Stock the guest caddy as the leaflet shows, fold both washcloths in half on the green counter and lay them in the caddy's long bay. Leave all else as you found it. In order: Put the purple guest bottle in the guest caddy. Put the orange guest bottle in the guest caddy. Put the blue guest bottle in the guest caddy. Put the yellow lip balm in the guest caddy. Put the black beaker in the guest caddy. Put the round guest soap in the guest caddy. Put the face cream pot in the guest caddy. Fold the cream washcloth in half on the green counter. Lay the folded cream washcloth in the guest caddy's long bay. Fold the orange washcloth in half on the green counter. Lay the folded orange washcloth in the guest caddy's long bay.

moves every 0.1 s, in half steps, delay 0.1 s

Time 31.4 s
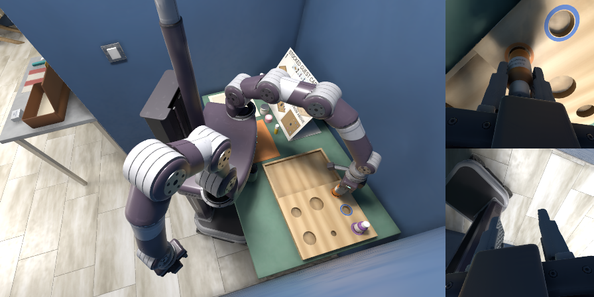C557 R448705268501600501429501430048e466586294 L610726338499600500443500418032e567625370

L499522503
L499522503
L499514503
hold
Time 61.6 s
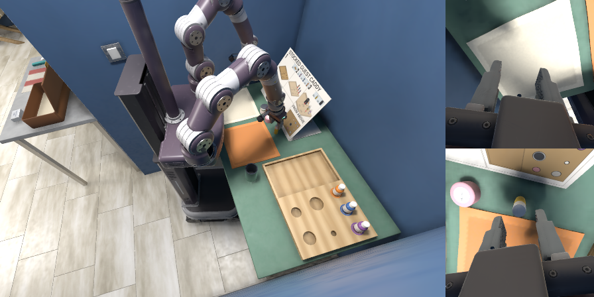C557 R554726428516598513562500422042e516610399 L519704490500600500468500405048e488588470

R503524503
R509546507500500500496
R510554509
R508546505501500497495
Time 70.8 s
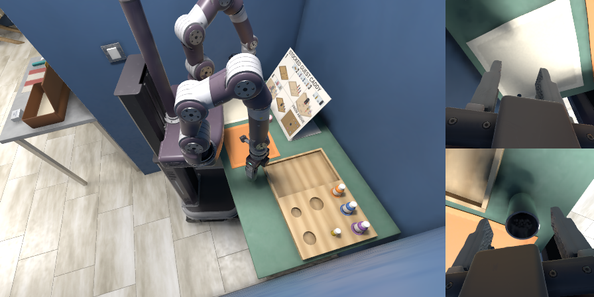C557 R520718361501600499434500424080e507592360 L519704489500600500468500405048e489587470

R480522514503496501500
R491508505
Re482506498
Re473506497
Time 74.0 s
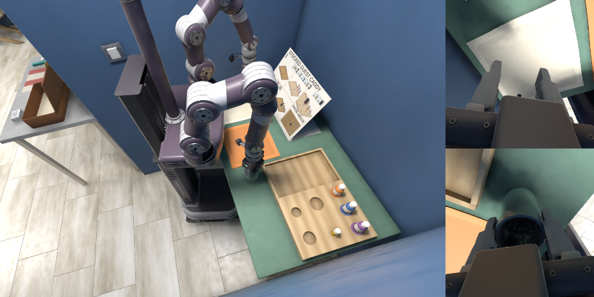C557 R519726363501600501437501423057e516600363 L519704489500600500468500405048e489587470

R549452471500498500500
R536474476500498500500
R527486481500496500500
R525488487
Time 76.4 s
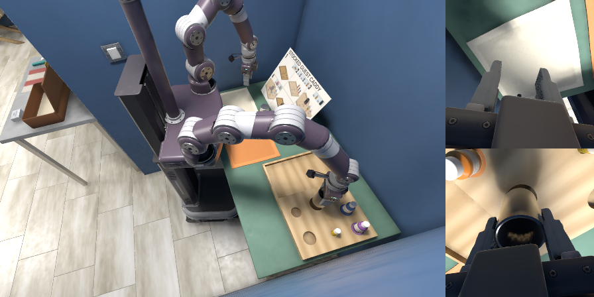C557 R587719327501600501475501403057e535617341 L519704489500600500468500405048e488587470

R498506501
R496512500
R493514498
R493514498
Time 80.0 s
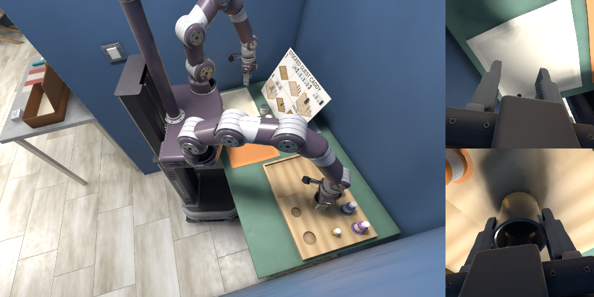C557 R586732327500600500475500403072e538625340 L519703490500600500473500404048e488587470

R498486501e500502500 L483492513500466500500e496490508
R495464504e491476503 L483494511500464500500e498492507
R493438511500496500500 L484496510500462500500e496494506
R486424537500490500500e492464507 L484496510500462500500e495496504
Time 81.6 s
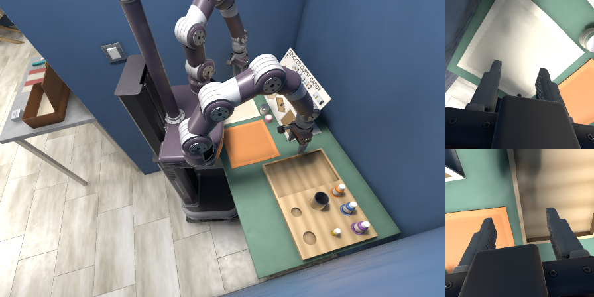C557 R567713388500600499533499406069e523603374 L508701497500600500571500429048e482584472

R464518611503466501496 L486498507500464500500
R464520609503466501500 L486498507500464500500
R465522609502468499500 L487498505500464500500
R465524609502470499500 L487498505500464500500
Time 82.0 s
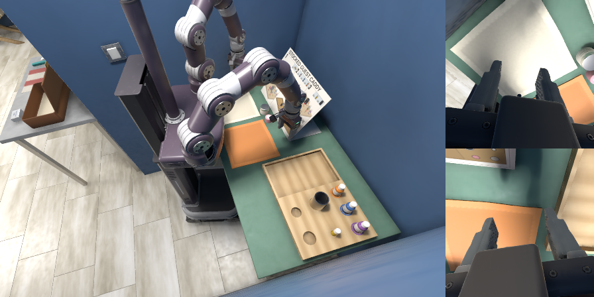C557 R560717411500600500555499417065e521606388 L506701499500600500587500451048e481584473

R467528606502470499500 L486498507500464500500
R467530606502470499500 L486498507502464499500
R467534606503472501500 L486500507502464499500
R466540604503474501500 L483504506500464500500
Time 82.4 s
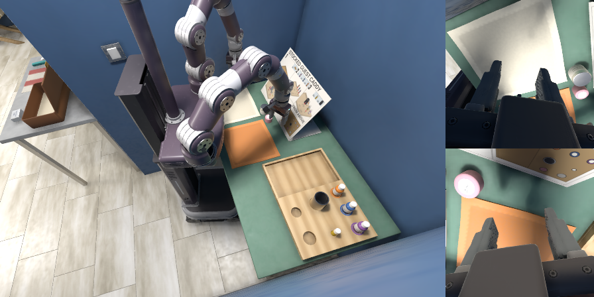C557 R553723434501600500572499430065e517613402 L503701501500600501597500476048e480584474

R470546597502478499500e492552565 L483506506500466500500e500502504
R476546573502484499500 L488508507500470500500
R483542547502488499500 L492510503500478500500
R491526522 L496508500500488500500
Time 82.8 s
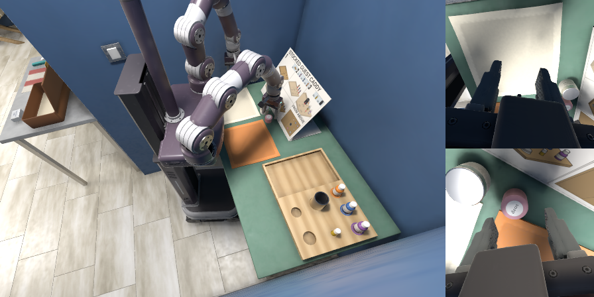C557 R548733451500600499581499441065e515624414 L500703503500600500600500500048e480585475

L497500497
hold
hold
hold
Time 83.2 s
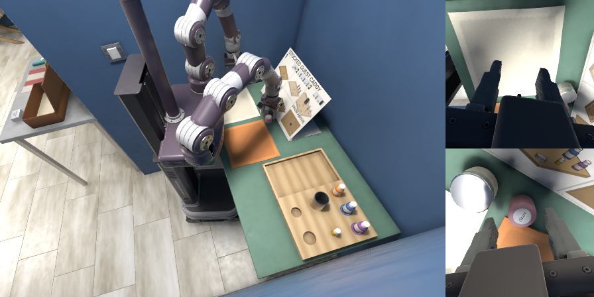C557 R547735453501600500582500443065e515628416 L500704503500600500600500503048e480585476

hold
R499500496 L499498496
L498498494
R499500496
hold
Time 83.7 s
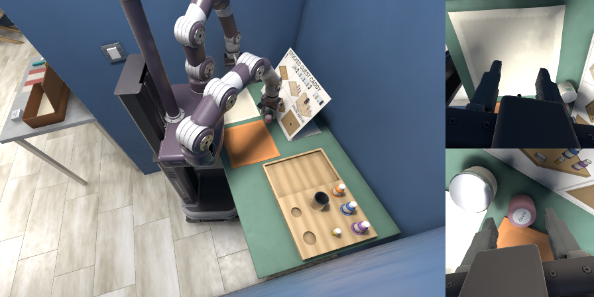C557 R548735453501600500582500443065e515628416 L500704503500600500600500503048e480585476

hold
hold
R501510497500500500491
R504522499
R502526499
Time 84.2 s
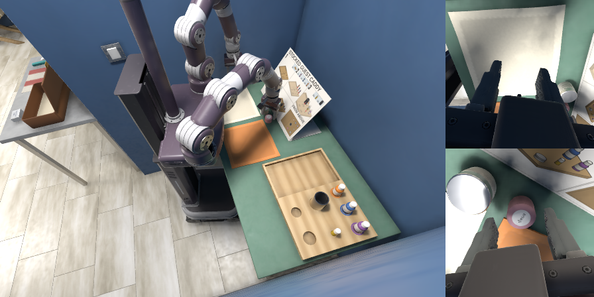C557 R548737453500600500582500443056e515629416 L500704503500600500600500503048e480585476

R499520498502500499496
R497512499
R497506499500500500483
R499502498
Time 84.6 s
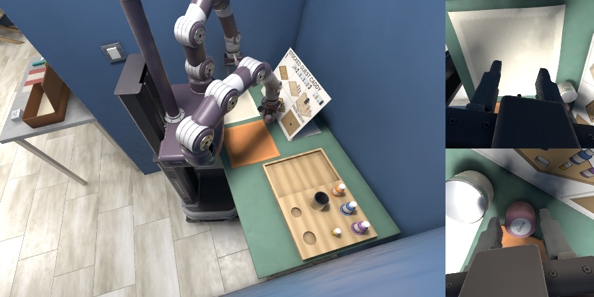C557 R548741453500600501582500443041e516632417 L500704503500600500600500503048e480585476

R499502498
hold
R499502498502500499494
hold
hold
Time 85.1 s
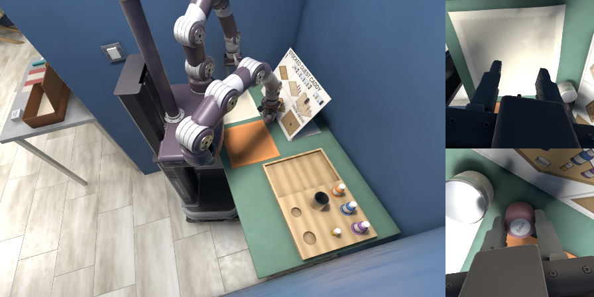C557 R548741453501600500582500443040e516633417 L500704502500600500600500503048e480585476

R500476489e499502498 Le505496507
R502448476500504500500
R505434445500510500500
R507440414500516500500
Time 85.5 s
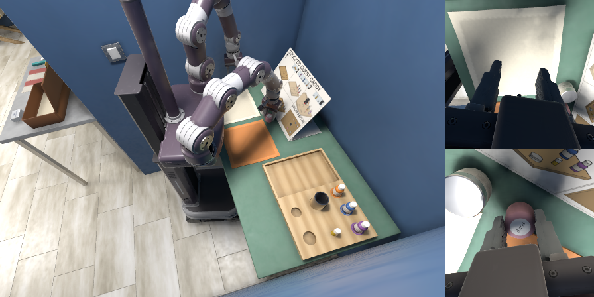C557 R549736451501600501581500442040e515629414 L500704503500600500600500503048e481585477

R509450397500522500500
R510462390498524501500
R511470385498526501500
R511476385498528501500
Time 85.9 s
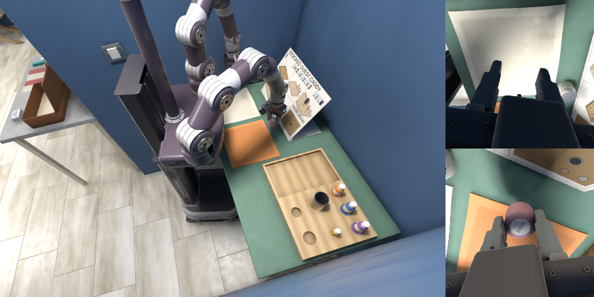C557 R551726432501600502572500431040e517614403 L500704502500600500600500503048e481585477

R512480383498532501500
R511484381498532501500
R512486383498532501500
R513488384498534501500
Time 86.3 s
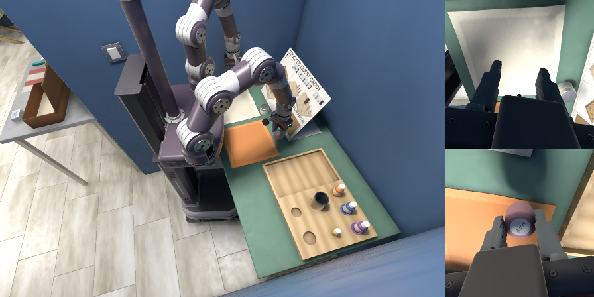C557 R554722408501600501556501417040e519607389 L500704503500600500600500503048e481585477

R511490385498536501500
R511492381498538501500
R511494381497540499500
R511496381497540499500
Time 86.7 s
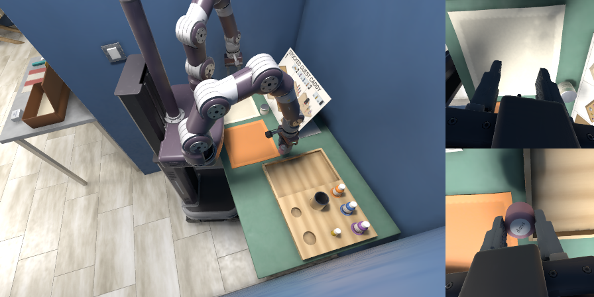C557 R556721384500600501533501406040e521603374 L500704503500600500600500503048e481585477

R512498383500538500500
R510500383500538500500
R510502383498538501500
R511504385498538501500
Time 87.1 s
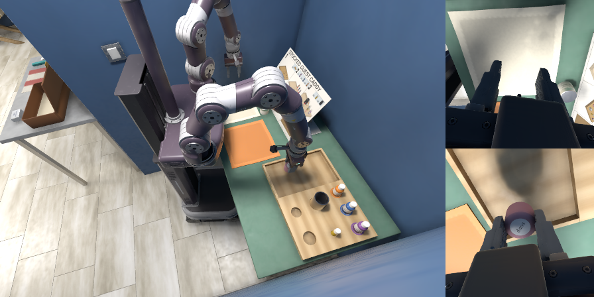C557 R559720360500600502505502400040e523603359 L500704502500600500600500503048e481585477

R513506384497536499500
R513510384497534499500
R513516384497534499500
R509522392498530501500
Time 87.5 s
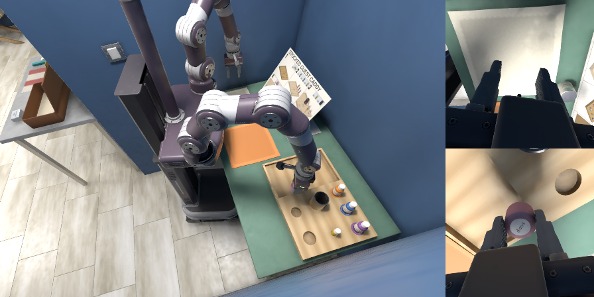C557 R562722336500600501479501402040e525607345 L500704502500600500600500503048e481585477

R507528416498522501500
R503530445497514499500
R501520474497508499500
hold
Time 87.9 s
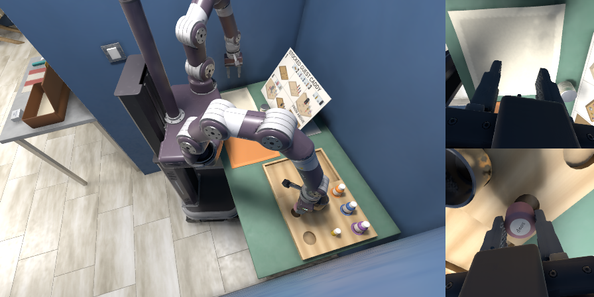C557 R564728319500600501463501407040e527614334 L500703502500600500600500503048e481585477

hold
hold
hold
hold
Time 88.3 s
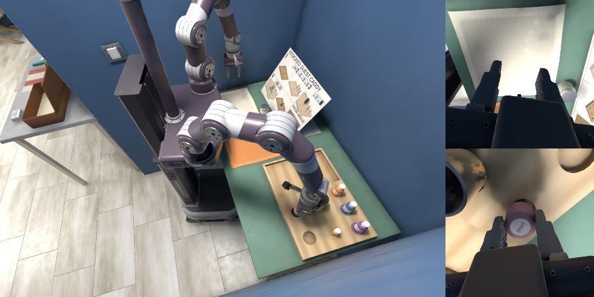C557 R564729318500600500462500408040e527615334 L500704502500600500600500503048e481585477

R496502500
R493506498
R491510499
R491510499
R493514498
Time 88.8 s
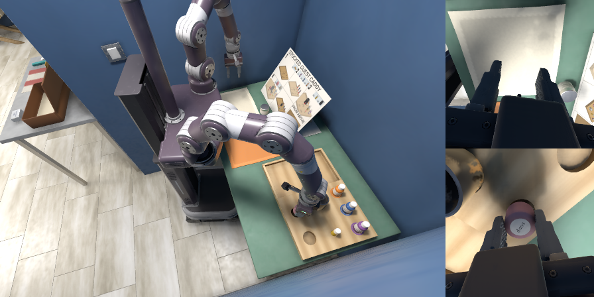C557 R564731318500600500462500408040e527616333 L500704502500600500600500503048e481585477

R496516500
R497518499
R498520501
R498522501
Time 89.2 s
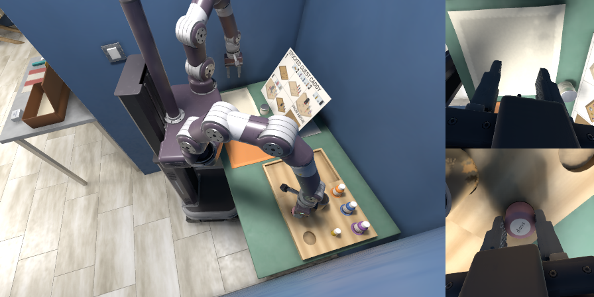C557 R563734317500600500462500408040e528618332 L500704502500600500600500503048e481585477

R501526497
R507518495
hold
hold
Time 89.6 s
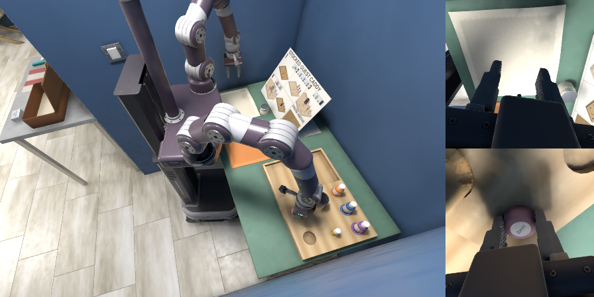C557 R563738318500600500462500408041e529622332 L500704502500600500600500503048e481585477

hold
R498498501501500497516
R498496501
R498494501500500500500
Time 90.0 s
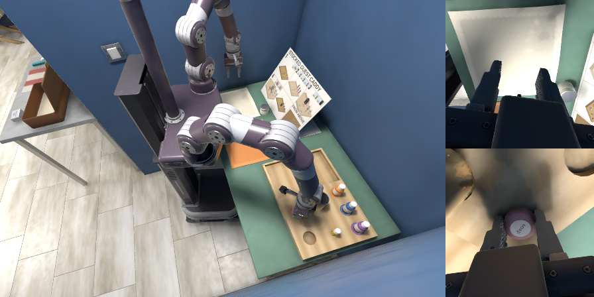C557 R563739318501600500462501408050e529622332 L500704502500600500600500503048e481585477

R498488501
R498466505
R495446515500496500500
R491438546500490500500
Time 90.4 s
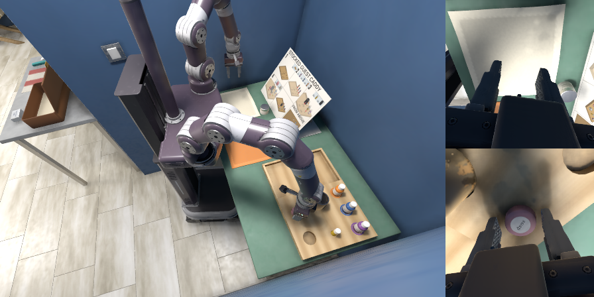C557 R563736318501600500462501408056e528619333 L500704502500600500600500503048e481585477

R489446579499482498500
R485458599499478498500
R484470606500474500500
R484478608502474499500
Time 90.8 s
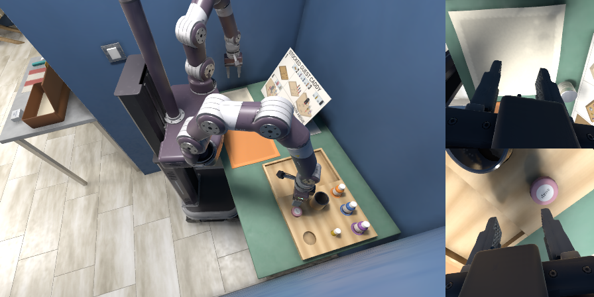C557 R561725332502600500472500404056e525608342 L500704502500600500600500503048e481585477

R483482609502472499500
R483486609501472497500
R483490611501470497500
R482492613502468499500
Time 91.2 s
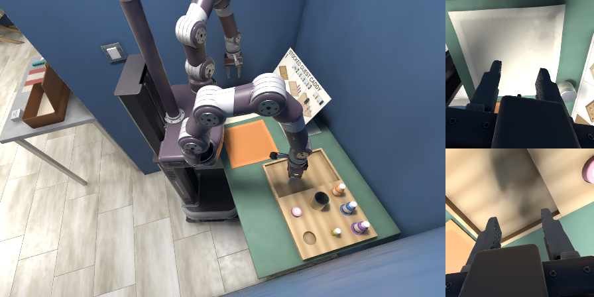C557 R558721354503600499492500400056e522602356 L500704502500600500600500503048e481585477

R482494613502470499503
R483496611501470497500
R483498609503470497500
R483498611504470499500
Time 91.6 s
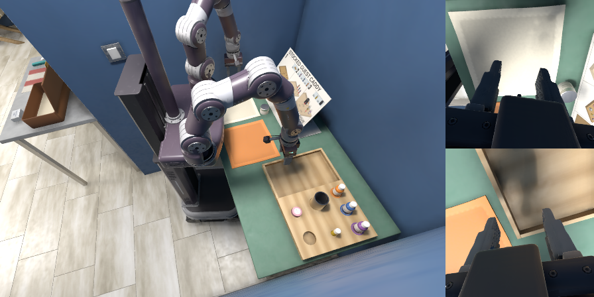C557 R555719377505600500514499401059e519601371 L500704502500600500600500503048e481585477

R485500610504472499506
R484502613504472499500
R483502611503474497503
R483504611503474497500
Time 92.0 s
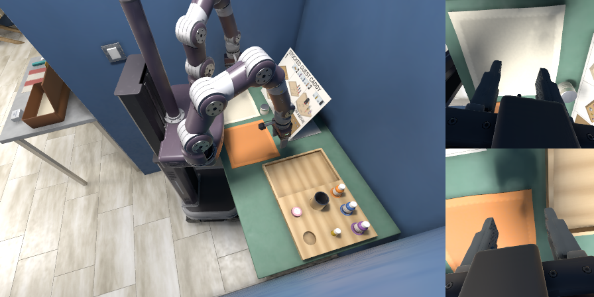C557 R552719400506600502534500406065e516602384 L500704502500600500600500503048e481585477

R484504613504476499500
R483508611502478499500
R483508611504478499504
R484510608504480499500
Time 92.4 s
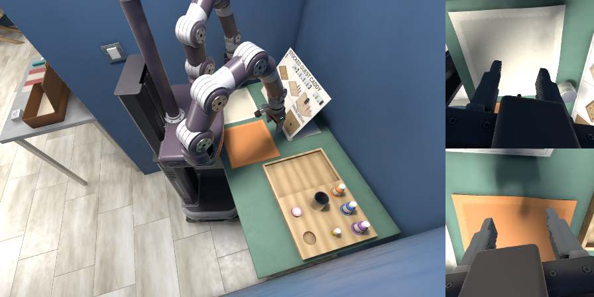C557 R548721424507600503550499413068e513606397 L500704503500600500600500503048e481585477

R484512608504482499500
R483514611503482497500
R484516608503484497500
R485524610504484499500
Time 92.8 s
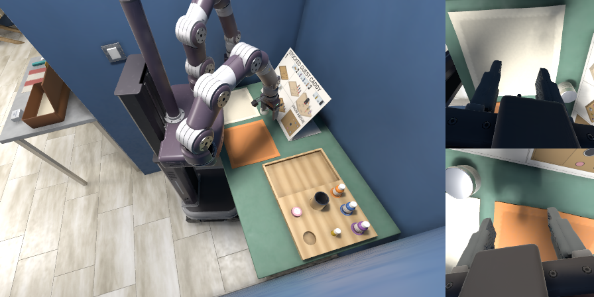C557 R545723446508600505561499421072e510614409 L500704503500600500600500503048e481585477

R486528601504486499500
R490532576502490499500
R493532550502494499500
R496520525
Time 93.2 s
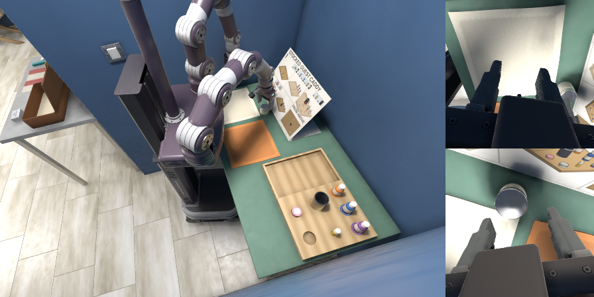C557 R543729467508600506568499427072e508627420 L500704503500600500600500503048e481585477

hold
hold
hold
R503518497502498499494
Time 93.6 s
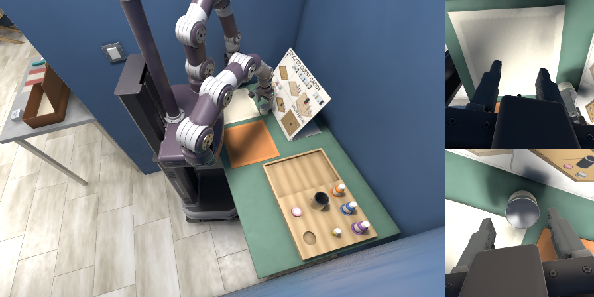C557 R543732470508599507569500428072e507630421 L500704502500600500600500503048e481585476

R508536497500498500492
R506542498500500500500
R504534500500500500496
R500522500
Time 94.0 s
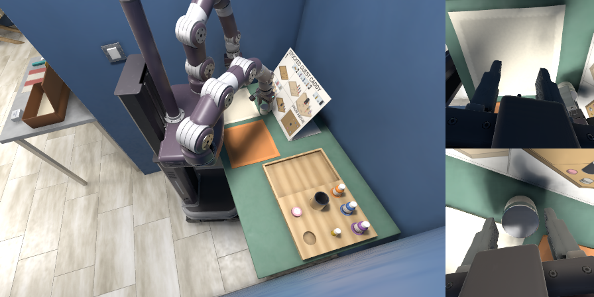C557 R544738470508599507570500428064e509636422 L500704503500600500600500503048e481585477

R499508498502500499483
R497502499
hold
R499502498
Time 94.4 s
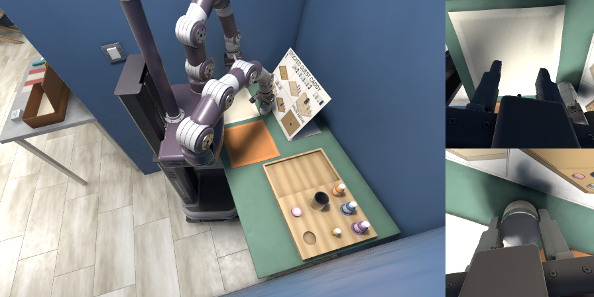C557 R544741470508599508570500428049e509638422 L500704503500600500600500503048e481585477

R499502498500500500493
R499502498500500500504
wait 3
R500476489500502500500
R501452474
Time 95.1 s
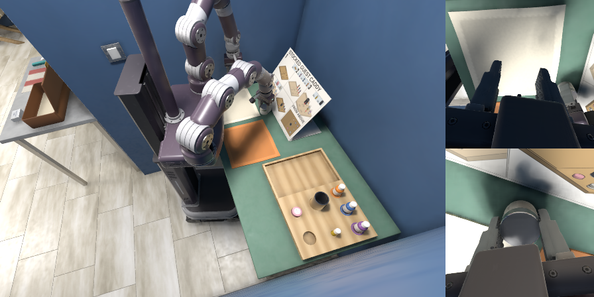C557 R544741470508599507570500428049e509639422 L500704503500600500600500503048e481585477

R508440446500506500500
R511446415500512500500
R515456396500516500500
R515466390498516501500
